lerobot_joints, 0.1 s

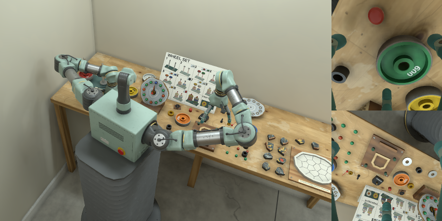R joints 136 63 -103 116 -109 134 86, 355 -326 313, 0 0 -100, -17 99 0, 142, tips 0 -82 147, 71 41 147, -71 41 147. L joints 86 74 -96 139 -130 101 116, 314 323 43, 0 0 -100, 13 99 0, 128, tips 0 72 146, 62 -36 147, -62 -36 146. Torso joints 363. Base. Camera -765 -637 1409, 63 33 -70, 55 -83 10
{"right_j1.pos": 135.9, "right_j2.pos": 62.8, "right_j3.pos": -103.2, "right_j4.pos": 116.2, "right_j5.pos": -108.6, "right_j6.pos": 133.8, "right_j7.pos": 86.1, "right_grip.pos": 100, "right_thumb_x.pos": 0.0, "right_thumb_y.pos": -81.9, "right_thumb_z.pos": 146.7, "right_index_x.pos": 70.8, "right_index_y.pos": 40.8, "right_index_z.pos": 146.7, "right_middle_x.pos": -70.7, "right_middle_y.pos": 40.8, "right_middle_z.pos": 146.7, "left_j1.pos": 85.7, "left_j2.pos": 74.4, "left_j3.pos": -96.3, "left_j4.pos": 138.6, "left_j5.pos": -130.0, "left_j6.pos": 100.9, "left_j7.pos": 116.2, "left_grip.pos": 90, "left_thumb_x.pos": 0.0, "left_thumb_y.pos": 72.1, "left_thumb_z.pos": 146.2, "left_index_x.pos": 62.2, "left_index_y.pos": -36.1, "left_index_z.pos": 146.6, "left_middle_x.pos": -62.4, "left_middle_y.pos": -35.8, "left_middle_z.pos": 146.5, "t1.pos": 362.7, "forward.pos": 0.0, "left.pos": 0.0, "turn_left.pos": 0.0}

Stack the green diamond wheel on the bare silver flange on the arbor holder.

{"right_j1.pos": 135.9, "right_j2.pos": 62.8, "right_j3.pos": -103.2, "right_j4.pos": 116.2, "right_j5.pos": -108.7, "right_j6.pos": 133.8, "right_j7.pos": 86.0, "right_grip.pos": 100, "right_thumb_x.pos": 0.0, "right_thumb_y.pos": -81.8, "right_thumb_z.pos": 146.7, "right_index_x.pos": 70.7, "right_index_y.pos": 40.8, "right_index_z.pos": 146.8, "right_middle_x.pos": -70.7, "right_middle_y.pos": 40.8, "right_middle_z.pos": 146.8, "left_j1.pos": 83.6, "left_j2.pos": 74.3, "left_j3.pos": -97.1, "left_j4.pos": 138.3, "left_j5.pos": -131.8, "left_j6.pos": 99.0, "left_j7.pos": 117.2, "left_grip.pos": 90, "left_thumb_x.pos": 0.0, "left_thumb_y.pos": 72.2, "left_thumb_z.pos": 146.2, "left_index_x.pos": 62.2, "left_index_y.pos": -35.7, "left_index_z.pos": 146.5, "left_middle_x.pos": -62.6, "left_middle_y.pos": -35.8, "left_middle_z.pos": 146.5, "t1.pos": 362.7, "forward.pos": 0.0, "left.pos": 0.0, "turn_left.pos": 0.0}
